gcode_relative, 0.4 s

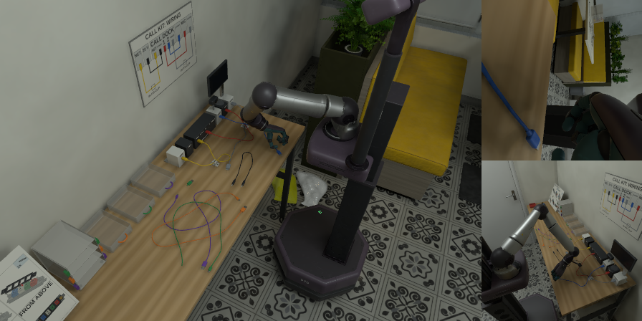R 312 4 862, -55 36 -76, -59 -81 5, 14, tips 18 26 106, 17 67 108, 6 43 74, -10 40 66, -22 39 60. Base. Camera -123 1251 2112, 32 -62 -72, -88 -47 0

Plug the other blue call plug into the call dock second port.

G91 G1 X5.2 Y0.3 Z-26.1 A-0.1 B0.1 C1.0 S13.4
